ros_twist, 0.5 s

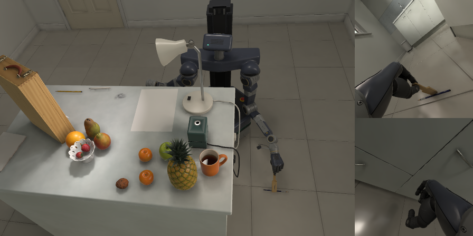R 315 -469 470, 0 0 -100, 97 -26 0, 27, tips 16 18 107, 16 76 108, 6 43 74, -10 40 66, -21 39 60. L 539 406 156, 45 8 -89, -88 -16 -46, 0, tips 15 -37 125, 16 -52 126, 6 -45 62, -10 -43 56, -22 -42 51. Camera 1545 95 1955, -62 -19 -76, -15 98 -13

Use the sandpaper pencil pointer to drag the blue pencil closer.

right_twist: {linear: {x: 0.000, y: 0.000, z: 0.000}, angular: {x: 0.00, y: 0.00, z: 0.00}}
right_gripper: {position: 0.027}
right_thumb: {thumb_x: 0.000, thumb_y: 0.000, thumb_z: 0.000}
right_index: {index_x: 0.000, index_y: 0.000, index_z: 0.000}
right_middle: {middle_x: 0.000, middle_y: 0.000, middle_z: 0.000}
right_ring: {ring_x: 0.000, ring_y: 0.000, ring_z: 0.000}
right_little: {little_x: 0.000, little_y: 0.000, little_z: 0.000}
left_twist: {linear: {x: -0.115, y: -0.015, z: 0.000}, angular: {x: 0.00, y: 0.00, z: 0.00}}
left_gripper: {position: 0.000}
left_thumb: {thumb_x: 0.000, thumb_y: 0.000, thumb_z: 0.000}
left_index: {index_x: 0.000, index_y: 0.000, index_z: 0.000}
left_middle: {middle_x: 0.000, middle_y: 0.000, middle_z: 0.000}
left_ring: {ring_x: 0.000, ring_y: 0.000, ring_z: 0.000}
left_little: {little_x: 0.000, little_y: 0.000, little_z: 0.000}
